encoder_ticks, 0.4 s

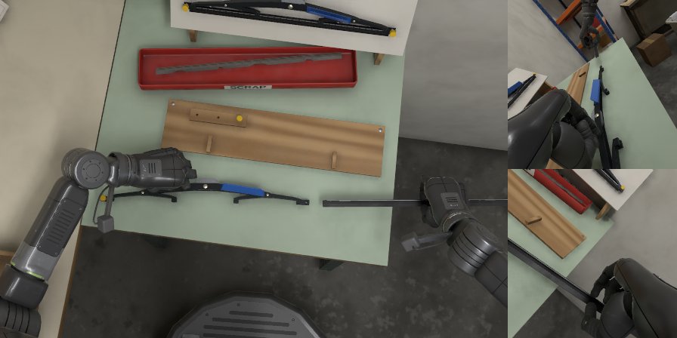R joints 49 73 -81 110 31 -35 60, 432 -328 27, 6 6 -100, 99 12 7, 2, tips 18 34 107, 18 57 108, 7 44 64, -10 42 58, -22 41 52. L joints 24 37 -29 88 92 -66 -68, 434 154 24, 6 -30 -95, -17 94 -30, 0, tips 21 -44 80, 17 -47 124, 6 -43 74, -10 -41 66, -23 -38 60. Torso joints 337. Base. Camera 174 -1 1272, 24 1 -97, 7 -100 0
2607,2878,1131,3301,2400,1650,2726,2,18,34,107,18,57,108,7,44,64,-10,42,58,-22,41,52,2319,2471,1714,3052,3091,1300,1273,0,21,-44,80,17,-47,124,6,-43,74,-10,-41,66,-23,-38,60,337,0,0,2048

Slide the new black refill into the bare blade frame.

2579,2855,1132,3280,2364,1652,2752,0,17,36,105,19,54,106,7,45,64,-10,42,57,-21,41,52,2316,2469,1710,3044,3085,1302,1268,0,22,-44,81,17,-50,125,6,-43,74,-10,-41,66,-22,-38,60,337,0,0,2048
